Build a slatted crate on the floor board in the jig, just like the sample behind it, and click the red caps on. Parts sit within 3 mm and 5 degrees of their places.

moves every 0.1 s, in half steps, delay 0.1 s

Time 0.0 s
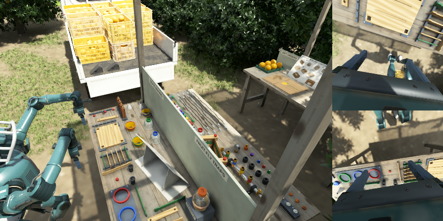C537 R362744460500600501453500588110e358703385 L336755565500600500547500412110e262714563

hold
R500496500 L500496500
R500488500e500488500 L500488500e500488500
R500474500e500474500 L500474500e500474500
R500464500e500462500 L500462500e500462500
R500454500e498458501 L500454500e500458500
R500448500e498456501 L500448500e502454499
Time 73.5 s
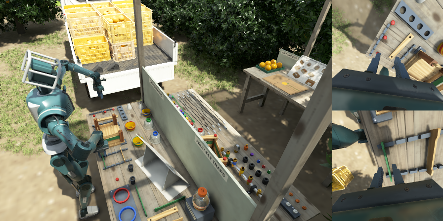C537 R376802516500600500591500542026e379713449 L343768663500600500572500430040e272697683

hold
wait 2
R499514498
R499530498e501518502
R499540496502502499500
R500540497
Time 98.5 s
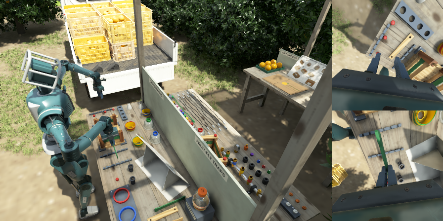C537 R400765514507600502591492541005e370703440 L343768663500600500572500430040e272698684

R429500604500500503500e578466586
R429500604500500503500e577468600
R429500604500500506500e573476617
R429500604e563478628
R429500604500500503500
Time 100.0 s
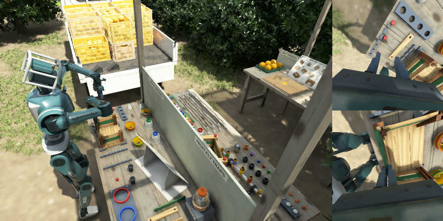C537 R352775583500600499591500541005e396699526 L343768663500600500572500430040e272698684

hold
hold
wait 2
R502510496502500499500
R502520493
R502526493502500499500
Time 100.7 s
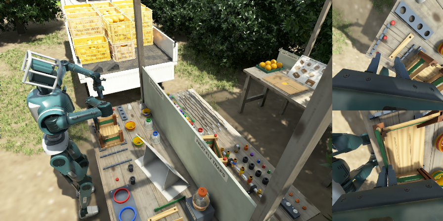C537 R351777584500600500591500541005e396701526 L343768663500600500572500430040e272698684

R502528499
R500526500
R500520500
R500510500
hold
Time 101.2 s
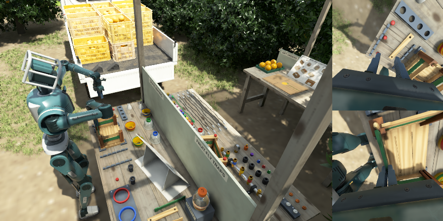C537 R352784583501600501591499541005e396705527 L343768663500600500572500430040e272698684

hold
R500514500
R500530500
R500546500
R500552500
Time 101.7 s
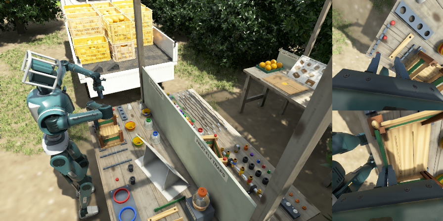C537 R352787583501600500591499541005e396707527 L343768663500600500572500430040e272698684

R500554500
R500548500
R500536500
R500524500500500500517
R500512500
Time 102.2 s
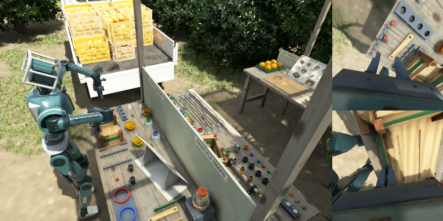C537 R352799583501600501591499541005e395715529 L343768663500600500572500430040e272698684

hold
hold
hold
hold
R500484500
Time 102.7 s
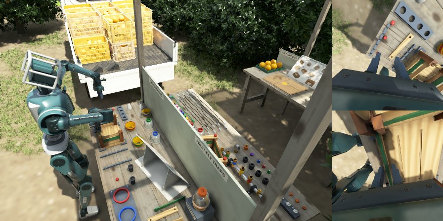C537 R352801583501600501591499541022e395716529 L343768663500600500572500430040e272698684

R500466500
R500444500
R500428500e505448496
R500412500e503440492 Le500498500
R500404500
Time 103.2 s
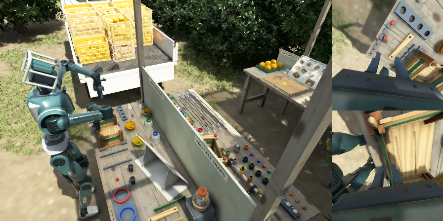C537 R352788583501600501591499541022e396709528 L343768663500600500572500430040e272698684

R500412500498500501500
R500426500
R500446500
R500464500
R500482500
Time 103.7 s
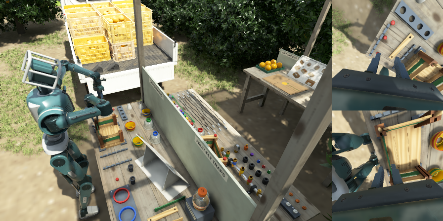C537 R352769583500600500591500541022e396697524 L343768663500600500572500430040e272698684

hold
hold
hold
B500499500
B500496502
B501491504
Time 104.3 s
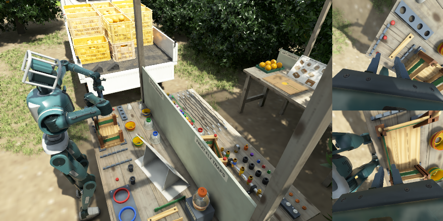C537 R352767583500600500591500541022e396695524 L343768663500600500572500430040e272698683

B501486506
B501482508
B502478510
B502474512
B503470514
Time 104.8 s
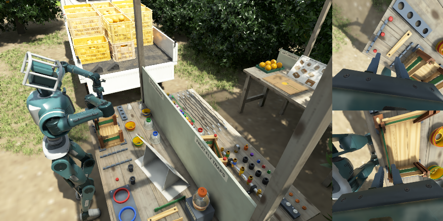C537 R355767577500600500590500543022e400696520 L344768657500600500573500432040e272698676

B503467515
B503465516
B503463516
B503462517
B503462517
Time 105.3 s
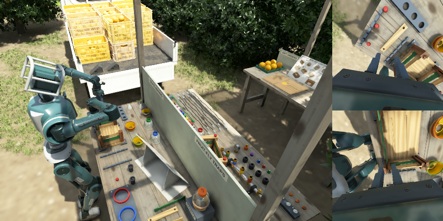C537 R361768566500600500588500548022e410696511 L346768646500600500577500436040e274698660

B503462518
B504462517
B504463517
B503464516
B502466515
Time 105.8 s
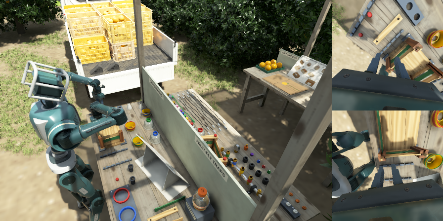C537 R370767553500600500585500553022e422696501 L350768632500600500581500441040e277698642

B502469514
B502473512
B502477511
B502481509
B502485507
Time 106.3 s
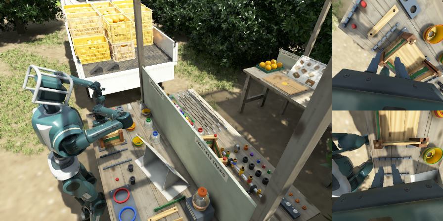C537 R378768543500600500582500557022e432696494 L354768621500600501584500445040e280698627

B501489505
B500494503
hold
hold
hold
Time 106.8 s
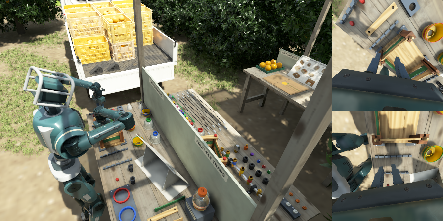C537 R380767540500600500581500559022e435696492 L355768618500600500584500446040e281698623

hold
hold
hold
hold
R511504485500506500504
R523508469501512502500
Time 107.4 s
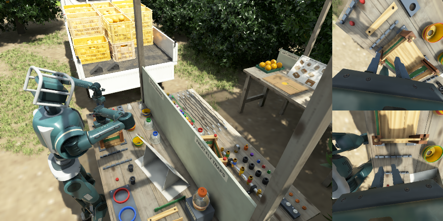C537 R380768541500600500581500559022e435696492 L355768618500600500584500446040e281698623

R538512449501520502500
R550518433501526502500
R563522417503532500500
R568524407504534502500
R569522403504536502500e519510351
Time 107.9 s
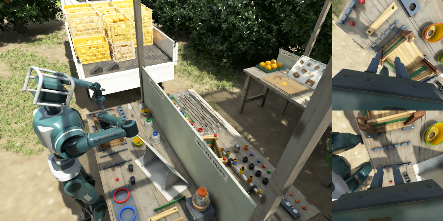C537 R391771526499600502591500542026e443697474 L355768618500600500584500446040e281698623

R571522404503536500500e504510349
R572524406503538500500e487512345
R572524406503536500500
R571524404503536500500
R571524404503536500500
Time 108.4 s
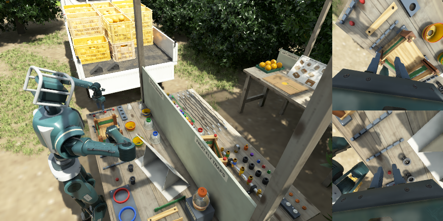C537 R410777501499600506599500510026e442701433 L355768618500600500584500446040e281698623

R573524405502538499500
R573524405502538499500
R573524405503538497500
R573524405503536497500
R573524405503536497500
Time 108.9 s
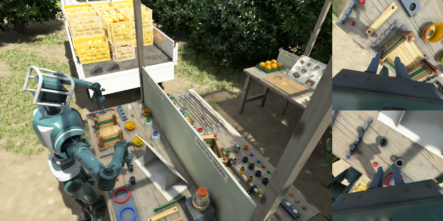C537 R429784476502600509597500476026e421708399 L355768618500600500584500446040e281698623

R573524405503536497500e426516451
R573524405503536497500e436520463
R573524405503536497500
R573524405503538497500
R573524405503538497500
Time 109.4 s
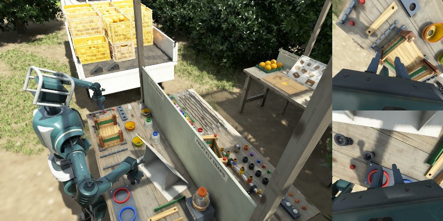C537 R449790451507599511584500446026e403712386 L355768618500600500584500446040e281698623

R573524405502536496500
R573524405502536496500e497506500
R575524403502536496500e510506505
R575524403502536496500e522498510
R572524403500536497500e532488515
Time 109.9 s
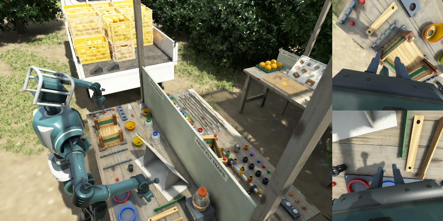C537 R468796426513599511562500421026e401712385 L355768618500600500584500446040e281698623

R571524404500536497500e542486521
R566520414500532497500e545488524
R556518427499528496500e544492526
R541512446499520496500
R525508465500514497500
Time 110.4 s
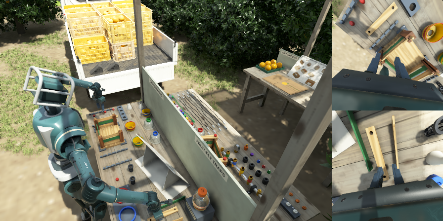C537 R486802403518598507536500407026e411710391 L355768618500600500584500446040e281698623

R512504484
hold
hold
R500500500
hold
hold
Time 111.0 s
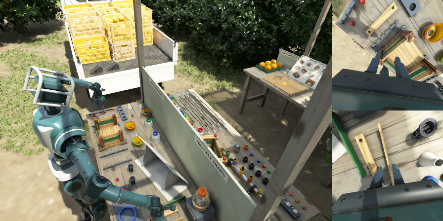C537 R489803398520598506530500405026e414710393 L355768618500600500584500446040e281698623

hold
R506514500
R511528501
R513538502
R511540501e529516530
R508536501e522520523
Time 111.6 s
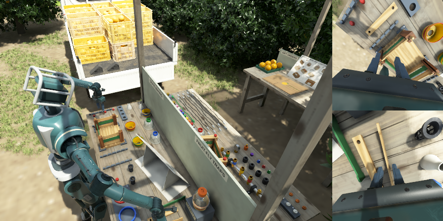C537 R491807398520598506530500405026e419710397 L355768618500600500584500446040e281698623

R506530500
R504516502
hold
hold
R500500500500500500474
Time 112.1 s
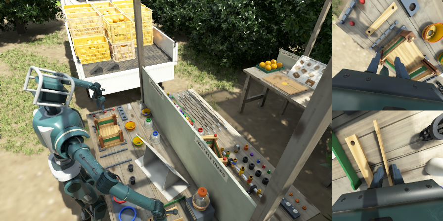C537 R493814398520598506530500405026e423714401 L355768618500600500584500446040e281698623

hold
hold
hold
hold
hold
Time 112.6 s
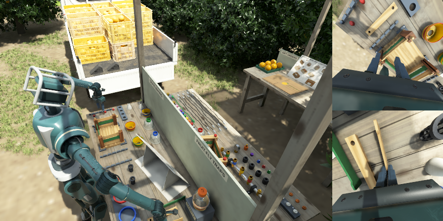C537 R493814398520598506530500405005e423714401 L355768618500600500584500446040e281698623

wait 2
R497482503
R492462509500498500500
R475446529500492500500
R458440552500484500500
R444432570500480500500
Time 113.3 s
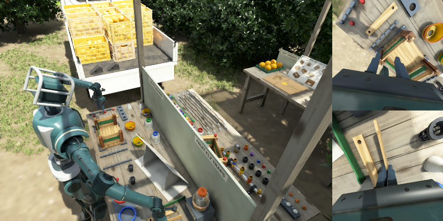C537 R490808401520598507532500405005e418711396 L355768618500600500584500446040e281698623

R436428579500478500500
R432428583500476500500
R432428583501476502500
R432428583501476502500e456496480
R432430583500476503500e463500485
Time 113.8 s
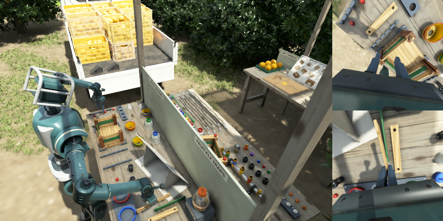C537 R476791419519598509548499412005e401706385 L355768618500600500584500446040e281698623

R430430584500476503500e472500490
R429430586501476502500e482500494
R430438590501474502500
R432448596500472503500
R433462603501472504500
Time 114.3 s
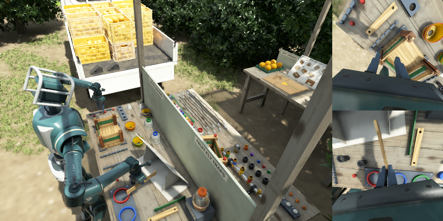C537 R456771443517598514567499426005e394706382 L355768618500600500584500446040e281698623

R434476610501472502500
R437488613501472502500
R438496615501472502500
R441500615501470502500
R441500615501470502500
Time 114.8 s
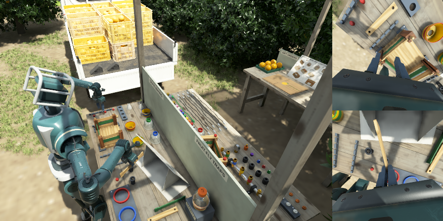C537 R439765471512598517584499445005e410706390 L355768618500600500584500446040e281698623

R442500616501472502500
R442500614500472500500e600502615
R442500614500472500500
R444500615500472500500
R442502616501472502500
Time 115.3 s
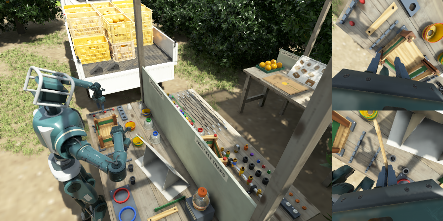C537 R423765501507598519595499469005e436708417 L355768618500600501584500446040e281698623

R445504617501472502500
R448506620503472500500e527502644
R453508620503472500500
R457510622503472500500
R463514622501472502500
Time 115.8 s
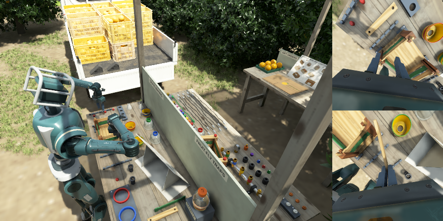C537 R410766529502598520600500491005e446709456 L355768618500600501584500446040e281698623

R467518624500472500500
R469518623500474500500
R467520624503474500500
R470518624503474500500
R470518621503474500500
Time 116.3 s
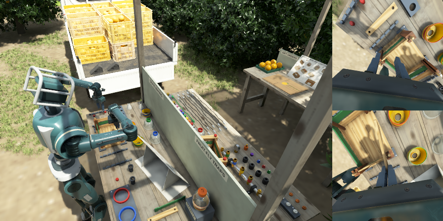C537 R399770564496598519598500518005e438713488 L355768618500600501584500446040e281698623

R472518614503474500500
R477516599503478500500
R483512578502482499500
R489512549
R497514524502494499500
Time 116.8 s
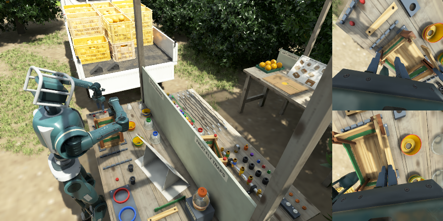C537 R391774592492598519593500538005e422716511 L355768618500600500584500446040e281698623

R502510509
R504504502
hold
hold
hold
R498510501
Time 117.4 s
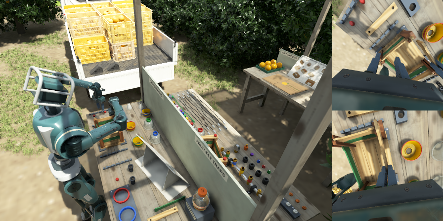C537 R391776595492598519592500540005e419717513 L355768618500600500584500446040e281698623

R496522501498500501500
R496530501
R497530500
R500526500
R500520500
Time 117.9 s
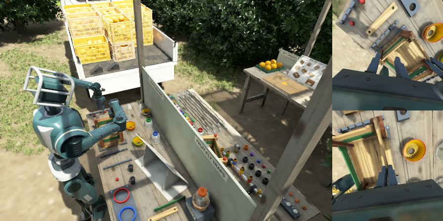C537 R390782595491598518592500540005e418720513 L355768618500600500584500446040e281698623

hold
R500504500
hold
hold
R500516500
R500534500
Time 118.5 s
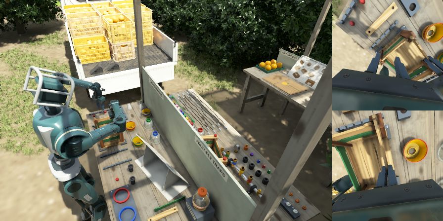C537 R390784595491598518592500540005e417722513 L355768618500600500584500446040e281698623

R499552498
R500558500
R499564498
R498564501
R498560501
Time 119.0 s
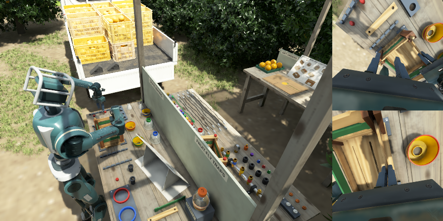C537 R390799595491598518592501540005e415728514 L355768618500600500584500446040e281698623

R500554500
R500542500
R499528498500500500517
R500512500
hold
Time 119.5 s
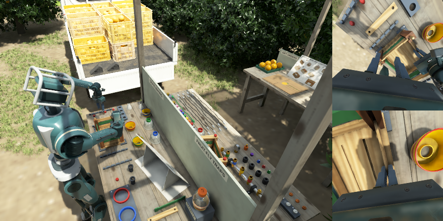C537 R390810595491598518592501540011e410735514 L355768618500600500584500446040e281698623

hold
R500500500
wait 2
R500482500
R500458500
R503430500
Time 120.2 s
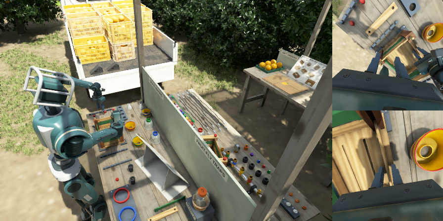C537 R390808595491598518592501540022e411735514 L355768618500600500584500446040e281698623

R502410499
R505396496
R509392486500504500494
R525402462500510500500
R541416438500518500500
